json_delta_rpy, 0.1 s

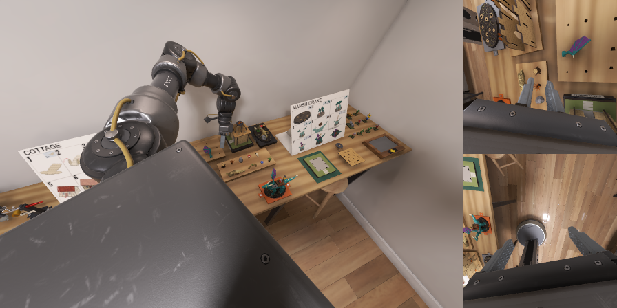R 512 -279 449, 0 0 -100, 0 -100 0, 110. L 399 498 144, -34 -25 -91, 55 73 -41, 24. Base. Head 50 53. Camera 97 58 760, 39 47 -80, 77 -64 0

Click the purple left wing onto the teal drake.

{"left": {"position": {"x": -4.4, "y": 20.0, "z": -8.0}, "rotation": {"roll": -0.9, "pitch": 2.4, "yaw": -4.5}}}
